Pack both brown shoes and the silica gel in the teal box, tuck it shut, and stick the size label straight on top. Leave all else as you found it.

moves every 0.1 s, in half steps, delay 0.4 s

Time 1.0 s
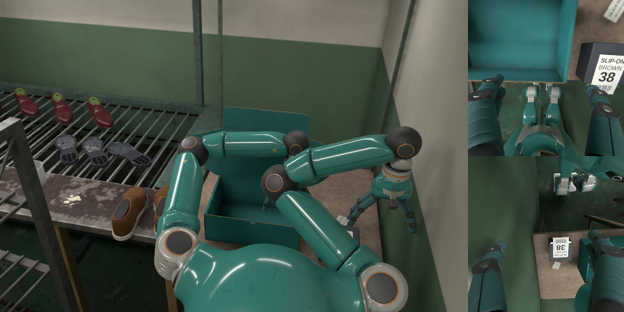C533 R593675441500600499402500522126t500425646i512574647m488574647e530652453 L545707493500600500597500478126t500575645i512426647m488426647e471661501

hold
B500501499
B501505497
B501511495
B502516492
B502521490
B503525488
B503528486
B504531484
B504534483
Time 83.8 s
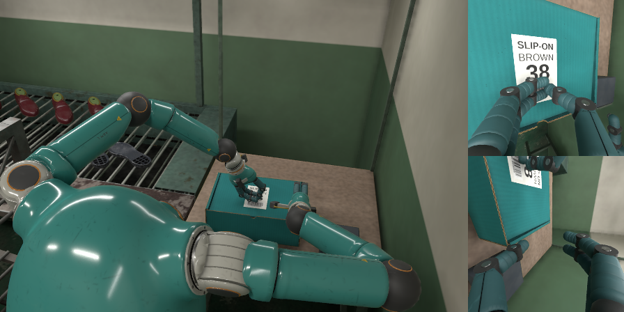C533 R549699497514542590507409541054t500464645i512535647m488535646e578658380 L521717518545588516588459474000t500506644i512497646m488496646e434624494

hold
Lt500498499
hold
hold
R502502500
Lt500499499
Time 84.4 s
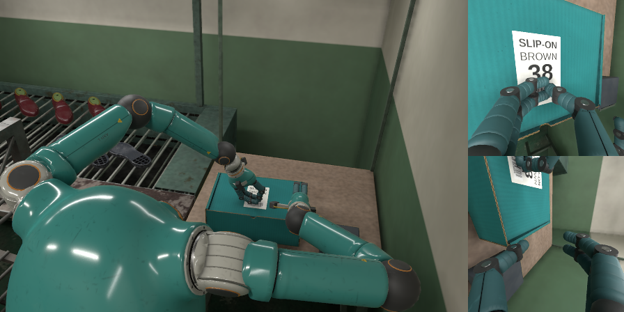C533 R549699497514542590507409542054t500464645i512535647m488535646e578658381 L521719518546588516587459474000t500507645i512497646m488500644e434625494

Lm500497501
hold
Lm500496502
Rt500498500i500502500m500502500 L502508498
L502498498
Rt500496500i500504500m500504500 L500488498
L496476500t500501500i500498500m500495501
Rt500496500i500504500m500504500 L490466497t500506501i500495500m500493501
L481468492t500511501i500490501m500488501
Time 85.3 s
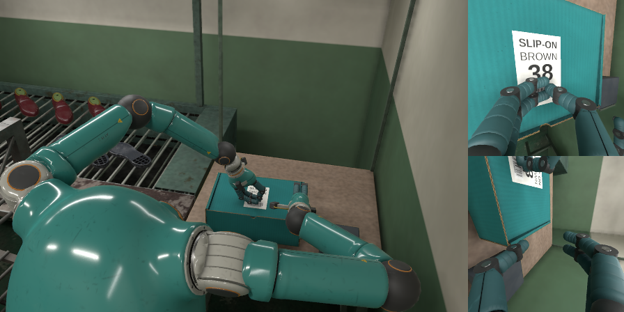C533 R549699497514542590507409542055t500463645i512536647m488536646e578658380 L521719518546588516588459474000t500507644i512497646m488499644e434625494

Rt500496500i500504500m500504500 L471476490t500508501i500493501m500492501
L467480489t500508501i500491501m500491501
Rt500496500i500504500m500504500 L467480489i500494500m500495500
L467478487t500505500i500493500m500494500
Rt500497500i500504500m500504500 L467478487
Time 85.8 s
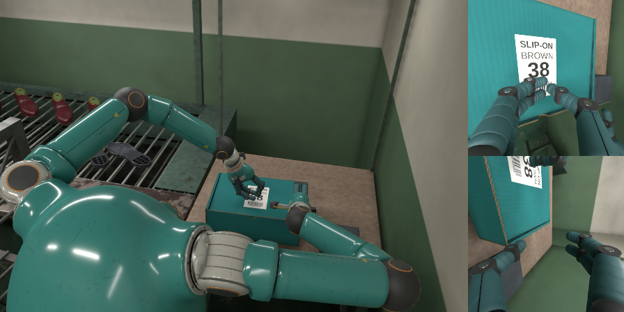C533 R549699497514542590507409541064t500459645i512540647m488540646e578658380 L518713517545588516588459474003t500512645i512493646m488491646e432619494

L465480487t500504500i500495500m500495500
Rt500497500i500503500m500503500 L465482487t500504500i500495500m500496500
L467480489t500504500i500495500m500496500
Rt500496500i500503500m500504500 L467478489t500503500i500496500m500496500
Ri500503500m500503500 L467480489t500504500i500495500m500496500
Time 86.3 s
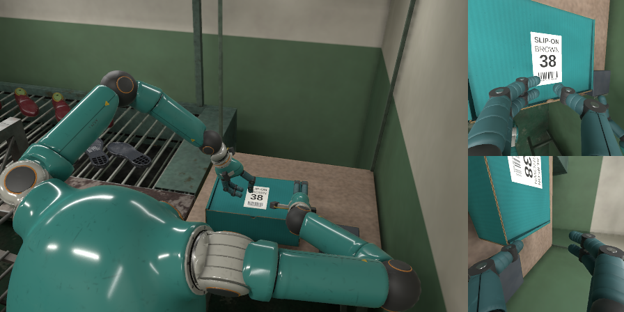C533 R549699497514542590507409541073t500455645i512544647m488544646e578658380 L509707514546588516588459474021t500520646i512482647m488481647e426607492

Rt500497500i500504500m500503500 L467480487500500500500m500496500
Rt500497500m500503500 L467480487t500505500i500495500m500495500
Rt500497500i500503500m500503500 L467480487t500503500
Rt500497500i500503500m500503500 L473484490t500504500i500496500m500496500
L479488492
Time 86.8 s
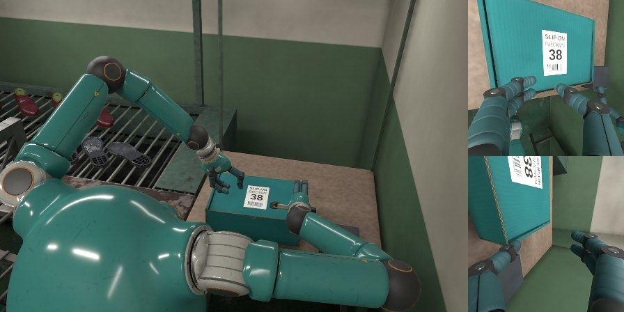C533 R549699497514542590507409541081t500450645i512548647m488549646e578658380 L500701511545588516588459474033t500526646i512476647m488476647e420597490

L488494495
hold
L500500500
hold
hold
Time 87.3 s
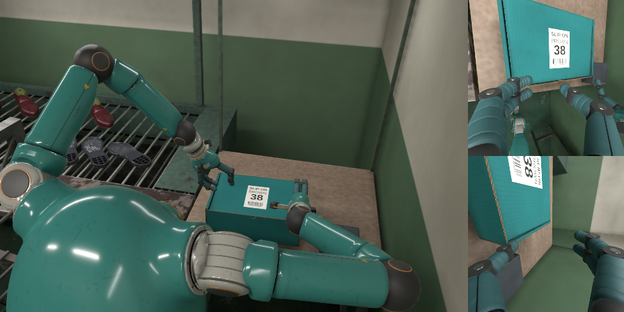C533 R549699497514542590507409541089t500447645i512552647m488552647e578658380 L492696508546588516587459474044t500531646i512470647m488470647e415589486

hold
hold
R498500498
hold
R500500500
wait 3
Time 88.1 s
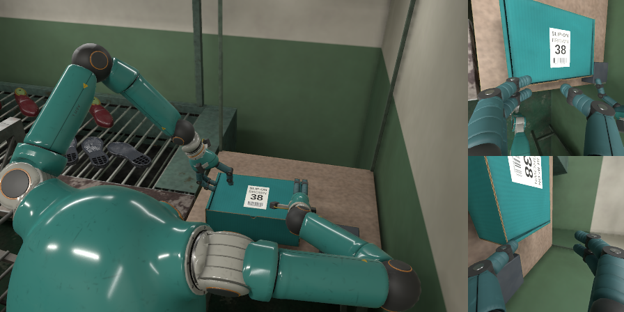C533 R549699497513542590507409541089t500446645i512553647m488552647e578658380 L491695508545588516588459474045t500532646i512470647m488469647e415589486

hold
hold
hold
hold
hold
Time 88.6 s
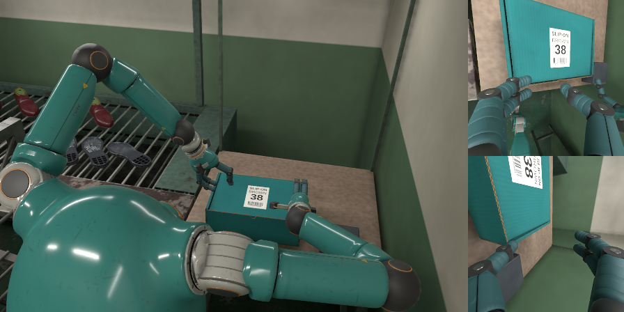C533 R549699497514542590507409541089t500446645i512553647m488552647e578658380 L491695508545588516588459474045t500532646i512470647m488469647e415589486

hold
hold
hold
hold
hold
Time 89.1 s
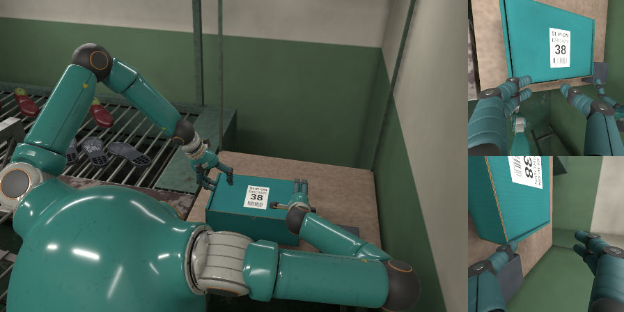C533 R549699497514542590507409541089t500446645i512553647m488552647e578658380 L491695508545588516588459474045t500532646i512470647m488469647e415589486

done
